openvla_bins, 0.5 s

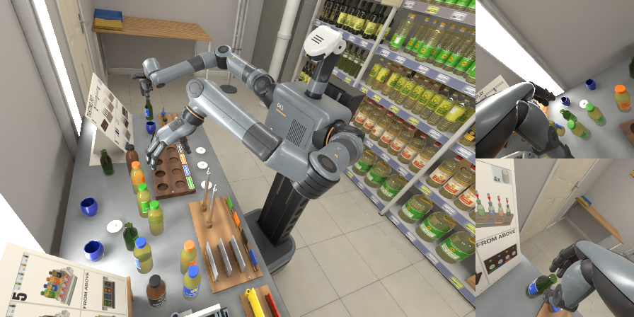R -511 -351 1278, -17 75 64, -52 -62 59, 31, tips 17 23 123, 26 71 124, 6 71 124, -13 40 67. L -207 -10 701, -17 75 64, 82 -25 51, 96, tips 17 13 122, 29 -106 123, 6 -107 125, -18 -107 121. Base. Camera 815, 17 -75 -64

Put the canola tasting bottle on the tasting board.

125 119 148 124 143 141 83 128 128 128 128 128 128 128 128 128 128 128 128 128 128 128 128 128 128 255 128 128 128 128 128 128 128 128 128 128 128 128 128 128 128
